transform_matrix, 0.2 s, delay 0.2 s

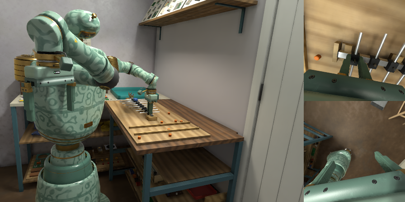R 412 -390 271, 0 0 -100, 0 -100 0, 110. L 286 423 62, -1 0 -100, -76 65 1, 21. Base. Camera 892 -747 440, -44 87 -23, 88 46 6
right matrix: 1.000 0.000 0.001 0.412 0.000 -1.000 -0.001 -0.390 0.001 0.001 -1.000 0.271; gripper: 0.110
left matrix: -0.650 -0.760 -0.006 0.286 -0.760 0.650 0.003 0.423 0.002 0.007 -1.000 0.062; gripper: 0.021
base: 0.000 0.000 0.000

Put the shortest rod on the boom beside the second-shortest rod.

left matrix: -0.650 -0.760 -0.006 0.286 -0.760 0.650 0.003 0.423 0.001 0.007 -1.000 0.064; gripper: 0.036
